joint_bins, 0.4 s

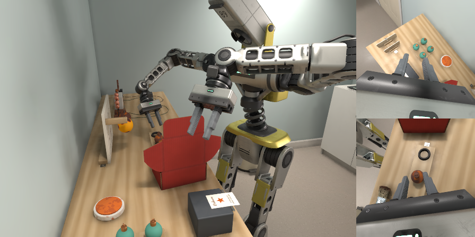R joints 22 94 -48 106 -52 61 -95, 316 -347 118, 0 60 -80, 100 0 0, 37. L joints 120 44 -109 110 -109 78 83, 531 203 331, 62 17 -77, 26 -97 0, 36. Torso joints 468. Base. Camera 909 612 585, -56 -74 -36, -79 61 -1

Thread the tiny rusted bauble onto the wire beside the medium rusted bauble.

122 114 123 127 114 113 134 85 128 128 128 128 128 128 128 83 128 128 128 128
